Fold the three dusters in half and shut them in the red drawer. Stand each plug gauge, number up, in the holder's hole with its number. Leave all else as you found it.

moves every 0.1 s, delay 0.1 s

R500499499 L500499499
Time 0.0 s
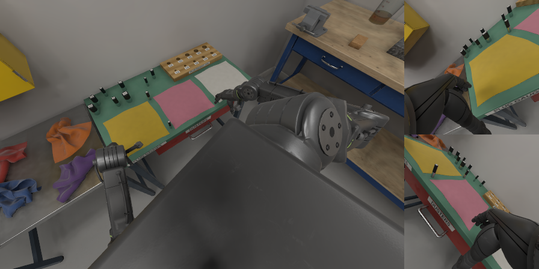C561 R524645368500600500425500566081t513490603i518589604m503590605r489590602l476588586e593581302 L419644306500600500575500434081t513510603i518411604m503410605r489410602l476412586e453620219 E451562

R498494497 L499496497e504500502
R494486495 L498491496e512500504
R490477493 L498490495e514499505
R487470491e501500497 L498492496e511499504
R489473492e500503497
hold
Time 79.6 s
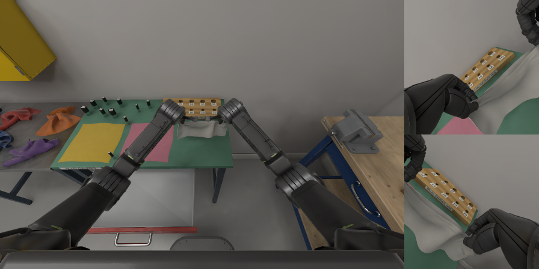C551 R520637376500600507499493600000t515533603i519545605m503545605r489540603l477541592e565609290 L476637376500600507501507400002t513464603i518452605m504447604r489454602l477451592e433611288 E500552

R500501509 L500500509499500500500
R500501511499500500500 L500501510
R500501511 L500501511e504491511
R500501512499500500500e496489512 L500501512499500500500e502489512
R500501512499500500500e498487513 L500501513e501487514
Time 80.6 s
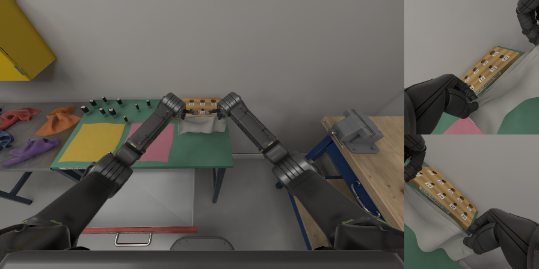C551 R520638385500600504499496600000t515533603i519545605m503545605r489540603l477541592e563603296 L476638384500600504501504400002t513464603i518452605m504447604r489454602l477451592e435604295 E500552

R500508507498500500500 L500508507498500500500
R500511503498500500500 L500511503498500500500
R500514499498500500500 L500513499497500500500
R500515496498500500500 L500515496
R500514492498500500500 L500515492498500500500
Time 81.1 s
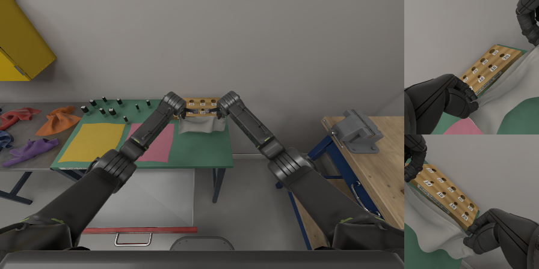C551 R520642388500600502499498600000t515533603i519545605m503545605r489540603l477541592e560601298 L476642387500600502501502400002t513464603i518452605m504447604r489454602l477451592e438602297 E500552

R500514489 L500514489
R501513486 L500512486
R501512485 L500512485
R501511484 L500512484
R500511484 L500512484
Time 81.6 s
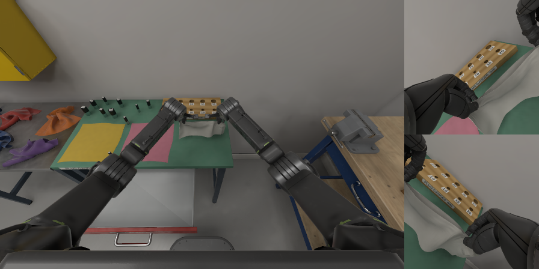C551 R520647385500600500499500600000t515533603i519545605m503545605r489540603l477541592e560604296 L476647384500600500501500400002t513464603i518452605m504447604r489454602l477451592e437605295 E500552

R500512485 L500512485
R500513487 L500512486
R500514490 L500514489
R500515492 L500515492
R500516494 L500516494
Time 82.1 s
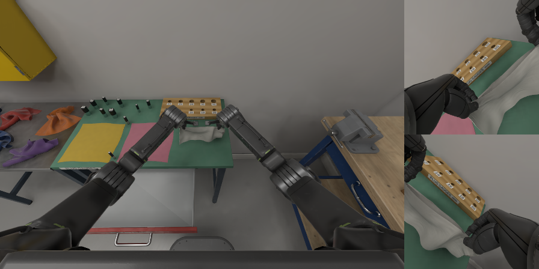C551 R520652379500600500499500600000t515533603i519545605m503545605r489540603l477541592e562608292 L476652379500600500501500400002t513464603i518452605m504447604r489454602l477451592e435609291 E500552

R500516496 L500516496
R500516498 L500516498
R500516499 L500516499
R500515499 L500515500
R500515500 L500515500
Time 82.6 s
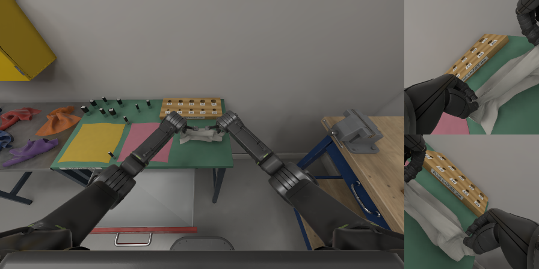C551 R520658378500600500499500600000t515533603i519545605m503545605r489540603l477541592e561609291 L476658378500600500501500400002t513464603i518452605m504447604r489454602l477451592e436610290 E500552

R500514501 L500514500
R500513501 L500513501
R500513501 L500513501
R500512501 L500512501
R500511501 L500511501
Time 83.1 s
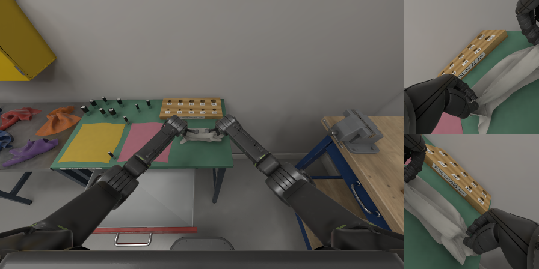C551 R520664379500600500499500600000t515533603i519545605m503545605r489540603l477541592e559610291 L476664379500600500501500400002t513464603i518452605m504447604r489454602l477451592e438611290 E500552

R500510501 L500510501
R500507501
Rt499512496 L499505500
hold
hold
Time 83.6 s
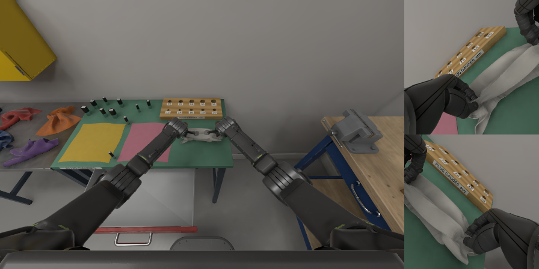C551 R519667380499600500499500600000t515533603i519545605m503545605r489540603l477541592e557609292 L476667380500600500501500400002t513463602i518451605m504447604r489454602l477451592e440611291 E500552

Lm500501499
Rm501496499
L500500499
R503500498i498491497 L500498499
R503497498r500499500l500499500 L500494499
R503492498 L500490498
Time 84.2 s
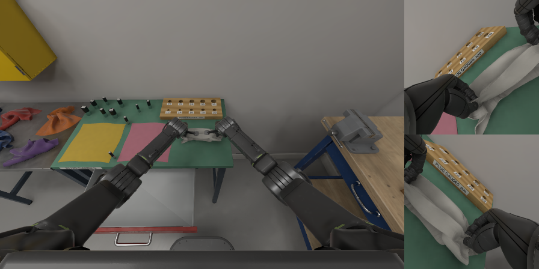C551 R519667380500600500498500600000t515533604i518545606m504545605r489540603l477541592e557609292 L476667380500600500501500400002t513463602i518451605m504447604r489454602l477451592e440610291 E500552

R503488497501500499500t500513495 L500486498501500500500m500501500
R502485497m500496498 L499484497
R501482497502500500500 L499482497502500500500
R500480497 L499481497
R500479497e509497502 L499480497e492497502
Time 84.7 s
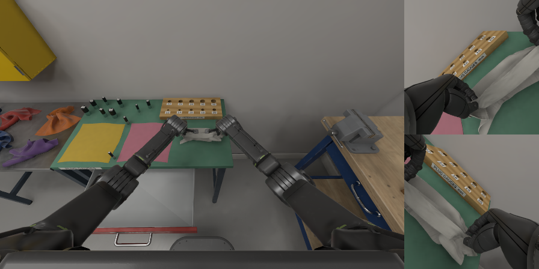C552 R522656376500600501498499600000t514533604i518546606m503544605r489539603l477540592e561604287 L477656375500600501501501400001t513463602i518451605m504448604r489454602l477451592e440605285 E500552

R500479497501500500500 L499479497501500500500
R500479497501500500500 L499478497501500500500
R501479495501500500500 L500478495501500500500
R501478493502500500500 L499478494502500500500
R501478492 L499479492
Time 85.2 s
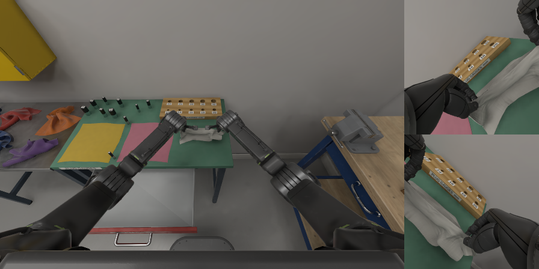C551 R520655379500600503499497600000t514533604i518546606m503544605r489539603l477540592e563609291 L475655378500600503501503400001t513463602i518451605m504448604r489454602l477451592e435610289 E500552

R501479490502500500500 L500479490502500500500
R501480489502500500500 L500480488502500500500
R500481487502500500500 L500480487502500500500
R500481486502500500500 L500481486503500500500
R501482486502500500500 L500482486
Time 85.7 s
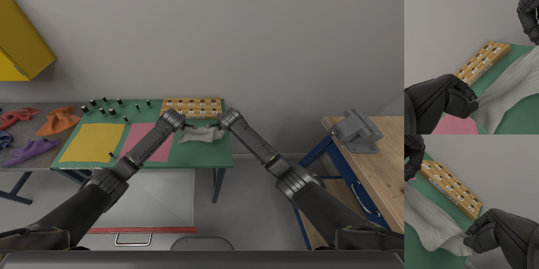C551 R520648376500600505499495600000t514533604i518546606m503544605r489539603l477540592e566610289 L475648375500600505501505400001t513463602i518451605m504448604r489454602l477451592e431611287 E500552

R501482486502500500500 L499483486502500500500
R501483486502500500500 L499483487502500500500
R500484487502500500500 L500484487502500500500
R501485488502500500500 L500485488502500500500
R500486489502500500500 L500486489
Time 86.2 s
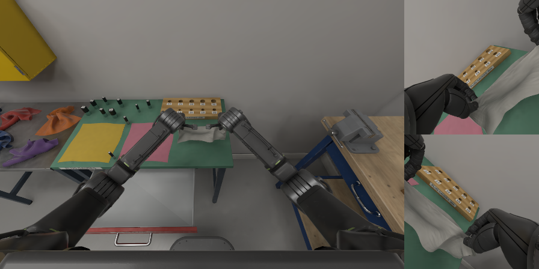C551 R520641371500600509499491600000t514533604i518546606m503544605r489539603l477540592e570611287 L475641370500600509501509400001t513463602i518451605m504448604r489454602l477451592e428612285 E500552

R500487489 L500487490501500500500
R500489491 L500489491501500500500
R501492494501500500500
hold
R500498498
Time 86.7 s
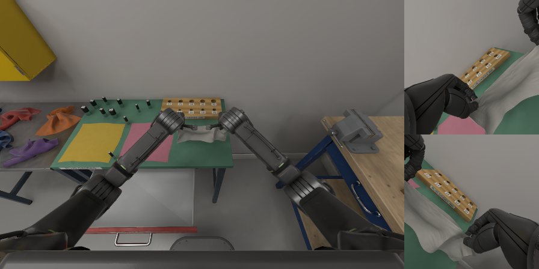C551 R520637368500599510499490599000t514533604i518546606m503544605r489539603l477540592e572612285 L475637367500599510501510401001t513463602i518451605m504448604r489454602l477451592e426613284 E500552

hold
hold
hold
hold
hold
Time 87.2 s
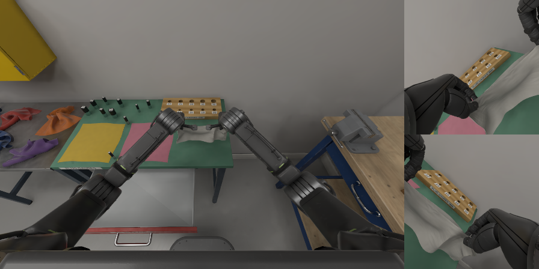C551 R520637367500599511499489599000t514533604i518546606m503544605r489539603l477540592e572612285 L475637367500599510501510401001t513463602i518451605m504448604r489454602l477451592e426613284 E500552

hold
hold
hold
hold
hold
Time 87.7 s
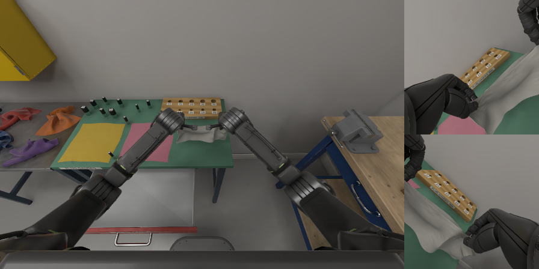C551 R520637367500599511499489599000t514533604i518546606m503544605r489539603l477540592e572612285 L475637367500599510501510401001t513463602i518451605m504448604r489454602l477451592e426613284 E500552

hold
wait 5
R501502498 L499501498
R501504497 L500504497
R501507496499500500500 L500506496
R500508496 L500508495499500500500
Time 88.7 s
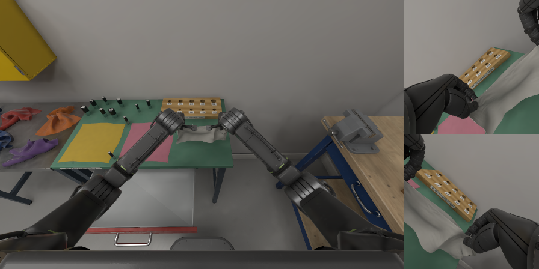C551 R520637367500599511499489599000t514533604i518546606m503544605r489539603l477540592e572612285 L475637367500599510501510401001t513463602i518451605m504448604r489454602l477451592e426613283 E500552

R500509495 L499509495
R500510495499500500500 L499510495
R500510495 L499510495499500500500
R501511495499500500500 L500511495e498500498
R500511494499500500500 L500511495499500500500e498500498
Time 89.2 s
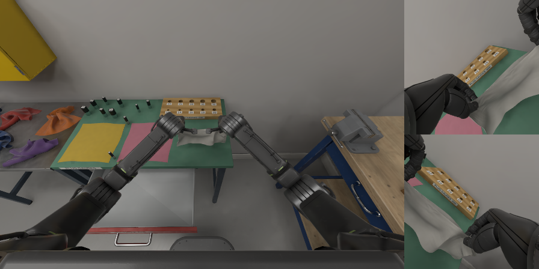C551 R520641366500600509499491600000t514533604i518546606m503544605r489539603l477540592e572613284 L475641365500600509501509400001t513463602i518451605m504448604r489454602l477451592e426614282 E500552

R500511494498500500500 L500511494
R500511493 L500511493498500500500
R500510491 L500510491
R501508490 L500508490
R501506488e505502495 L500507488
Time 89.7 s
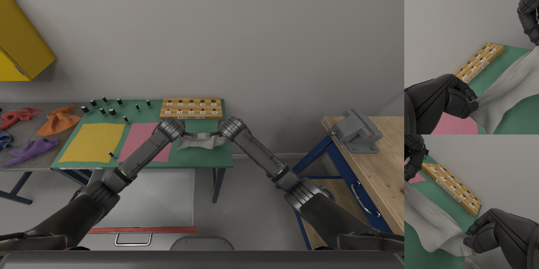C551 R520646363499600507499493600000t514533604i518546606m503544605r489539603l477540592e572614282 L475646363500600507501507400001t513463602i518451605m504448604r489454602l477451592e426615280 E500552

R501505487 L500505487
R500504485 L500504485
R500503484 L500503484
R500503484 L499502484
R500502484 L499502484
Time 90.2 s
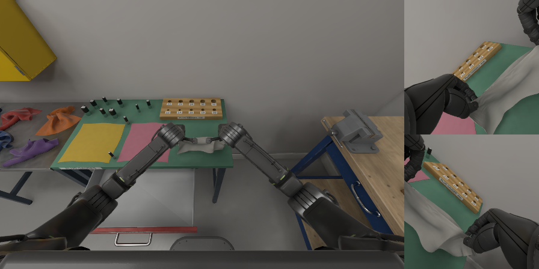C551 R520648359500600507499493600000t514533604i518546606m503544605r489539603l477540592e574616279 L476648358500600507501507400001t513463602i518451605m504448604r489454602l477451592e424617277 E500552

R500502484 L499502484
R500502485 L500502484
R501503485 L500502485
R501503485 L500502485
R501502485 L500502485
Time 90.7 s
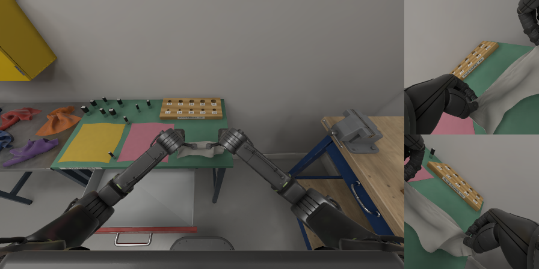C551 R520649353499600507499493600000t514533604i518546606m503544605r489539603l477540592e576617275 L475649353500600507501507400001t513463602i518451605m504448604r489454602l477451592e422618273 E500552

R501502485 L500503486
R500503486 L500503486
R500502487 L500503487
R500503487 L500503487
R500503488 L500503487
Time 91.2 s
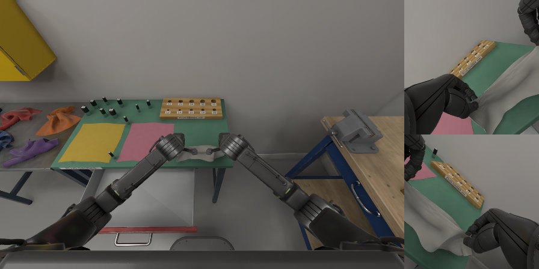C551 R520650348499600507499493600000t514533604i518546606m503544605r489539603l477540592e577619272 L476650348500600507501507400001t513463602i518451605m504448604r489454602l477451592e421620270 E500552

R500502488 L500502488
R501502489 L500502489
R501502490 L500502490
hold
hold
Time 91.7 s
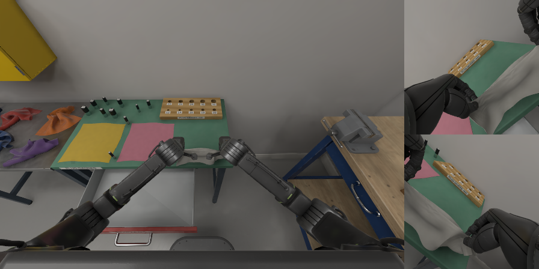C551 R521651345499600507499493600000t514533604i518546606m503544605r489539603l477540592e578620269 L476651344500600507501507400001t513463602i518451605m504448604r489454602l477451592e420621267 E500552

hold
R500500498
hold
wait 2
R500499502 L500499501
R500500505 L500500504
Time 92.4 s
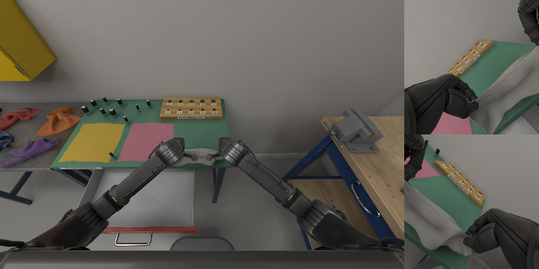C551 R520651344500600507499493600000t514533604i518546606m503544605r489539603l477540592e579620268 L476651344500600507501507400001t513463602i518451605m504448604r489454602l477451592e420621267 E500552

R500500508 L500500507
R500500509 L499500509
R500501509 L499501509
R500503508 L499504508
R500506508499500500500 L500506508
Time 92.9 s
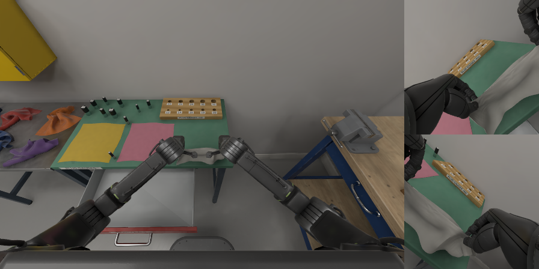C551 R520652347500600507499493600000t514533604i518546606m503544605r489539603l477540592e578619270 L475651347500600507501507400001t513463602i518451605m504448604r489454602l477451592e421620268 E500552

R501508507 L500508507499500500500
R501510507 L500510507
R500510508499500500500 L499511507
R500511508 L499511508
R500511509e496498508 L500510509499500500500
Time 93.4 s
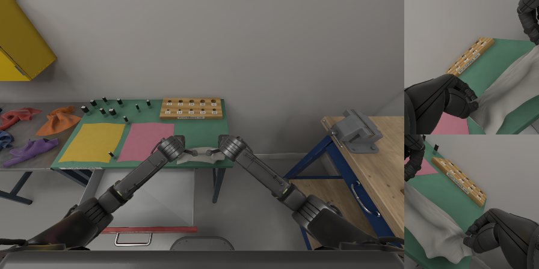C551 R520655350500600506499494600000t514533604i518546606m503544605r489539603l477540592e576619272 L475655349500600506501506400001t513463602i518451605m504448604r489454602l477451592e422620270 E500552

R500510509499500500500 L500510509
R501510510 L500510510e504497509
R501510510 L500510510
R500509510 L499509510
R500509510499500500500 L499509510499500500500
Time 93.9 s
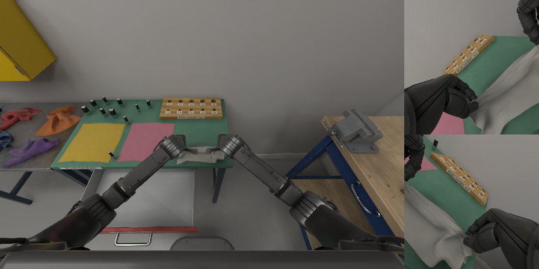C551 R520659354500600505499495600000t514533604i518546606m503544605r489539603l477540592e574618274 L476659353500600505501505400001t513463602i518451605m504448604r489454602l477451592e424620272 E500552

R500508510 L499509510
R500508511 L500508511
R500507511499500500500 L500507511499500500500
R500506511499500500500 L499506511
R500506510498500500500 L499505510498500500500
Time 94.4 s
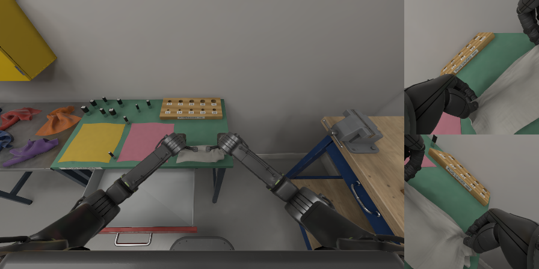C551 R520662358500600503499497600000t514533604i518546606m503544605r489539603l477540592e572618276 L476663358500600503501503400001t513463602i518451605m504448604r489454602l477451592e426619275 E500552

R500505510 L499505510
R500504509 L500504509498500500500
R501504509499500500500 L500504509
R501504507 L500503508499500500500
R500502505499500499500
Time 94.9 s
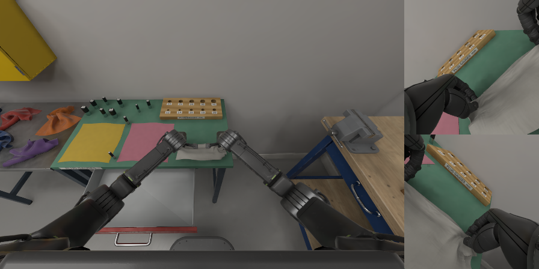C551 R520665362500600501499499600000t514533604i518546606m503544605r489539603l477540592e569617279 L475665362500600501501501400001t513463602i518451605m504448604r489454602l477451592e428618278 E500552

hold
hold
R500499499500500500500 L500500499
hold
R501500499
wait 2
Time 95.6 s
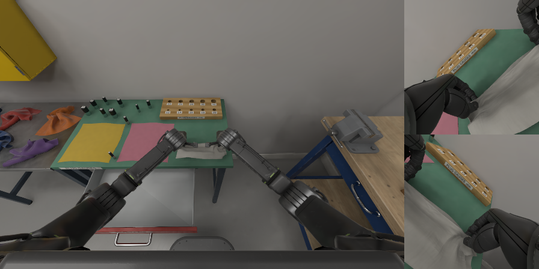C551 R520665363500600500499500600000t514533604i518546606m503544605r489539603l477540592e568616281 L475665363500600500501500400001t513463602i518451605m504448604r489454602l477451592e429617279 E500552

Rt499506497i500496498m500501499r499505500l499505501 Lt500498499i500503499m500498501r500496501l500497500
R500499499t498494500i500507499m500510500r499512501l498514501 Lt499510501i500495500m500494501r500490501l500492500
Rt498485501i500514500m500514500r499519501l500520500 Lt499518502i500488500m500492501r500487500l500487500
Rt499483501i500515499m500515500r500518500 Lt499518502i500488500r500489499
Rt500489501i500510500m500509500r501510499 Ll500493500
Rr501505499l501505500 Lt500505500r500497500
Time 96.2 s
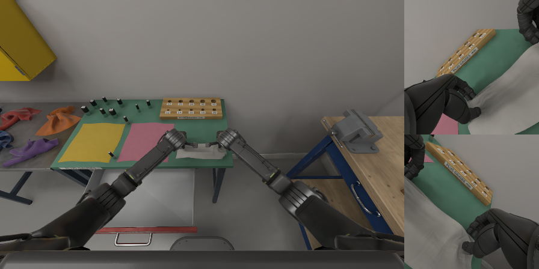C551 R520665363500600500499500600017t513525604i518555605m503555605r488553603l476556592e568616280 L475665363500600500501500400020t513475604i518444605m504441605r489443602l477442592e429617279 E500552

Rt500499500 Lm500499500
hold
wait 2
R499494499501500500500t500497500i500503500m500503500r500503500l500503500 L500494499501500500500t500503500i500497500m500497500r500497500l500496500
R497489499502500500500t500491500i500508500m500508500r500509500l500508500 L500488499502500500500t500509500i500491500m500491500r500491500l500492500
R496484498503500500500t500486500i500513500m500513500r500514500l500510500 L500483499503500500500t500514500i500486500m500486500r500486500l501489500
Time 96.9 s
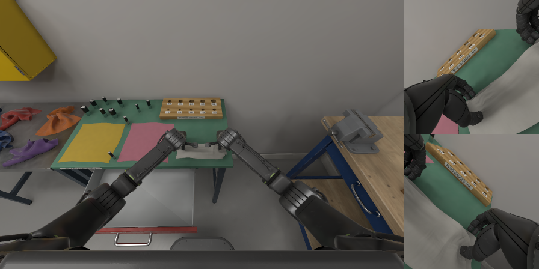C551 R520665363500600501499499600034t513516604i518563605m503563605r489563602l477565592e568616280 L475665363500600501501501400034t512484604i518437605m504437605r489437602l477435592e429617279 E500552

R495482497504500500500t500483500i500516500m500516500r500517500l500512498 L500481498504500500500t500517500i500483500m500483500r500483500l501487498
R495482495505500500500t500482499i500515500m500518500r500517500l500512496 L500482495506500500500t500518500i500484500m500483500r500484500l500487496
R496483492507500500500t500485498i500513499m500516500r500513500l501510496 L500484491507500500500t500515499i500486499m500485500r500486500l500490495
R497486486509500500500i500508499m500510500r500508499l500508496 L501487485509500500500r500491500l499493496
R498489481511500500500t500495499i500506499r500505499l500506497 L501489481511500500500l499494497
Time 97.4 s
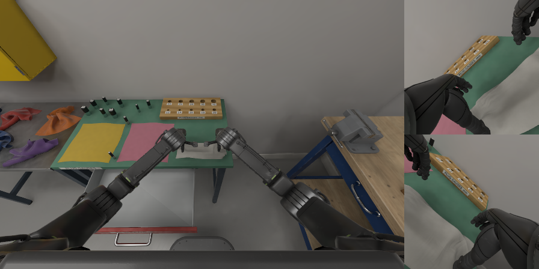C551 R519659363500600506499494600078t513494604i518584605m503586605r489585603l477582589e569617279 L475659362500600506501506400080t512507604i518414605m503415606r489415603l477418589e427618277 E500552

R499491477512500500500 L501491477512500500500
R500491476513500500500 L501491475513500500500
R500492475514500500500e515508475 L501492474514500500500e487508474
R500492474514500501500 L500492474514500500500
R500493474515500501500 L500493474515500500500
